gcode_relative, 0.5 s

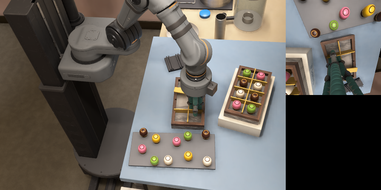R 494 -176 891, -1 0 -100, -83 -56 1, 18. Base. Camera 571 -888 1947, -21 57 -80, 97 19 -12

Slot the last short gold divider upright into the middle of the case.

G91 G1 X-0.4 Y0.1 Z18.4 A0.0 B0.0 C-0.5 S46.7
